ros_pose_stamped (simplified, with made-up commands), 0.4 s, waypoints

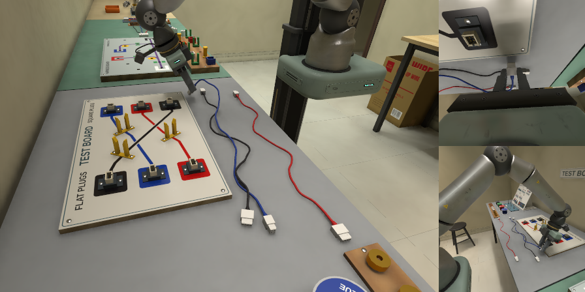R 50 -483 844, 0 44 -90, -100 0 0, 22. Camera 823 -648 1172, -78 27 -57, 30 95 4
pose: {position: {x: 0.0504, y: -0.4834, z: 0.8444}, orientation: {x: -0.688, y: 0.689, z: 0.161, w: 0.161}}
gripper: {position: 0.0215}

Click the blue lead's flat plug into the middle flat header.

pose: {position: {x: 0.0513, y: -0.4900, z: 0.8350}, orientation: {x: -0.692, y: 0.693, z: 0.143, w: 0.144}}
gripper: {position: 0.0199}
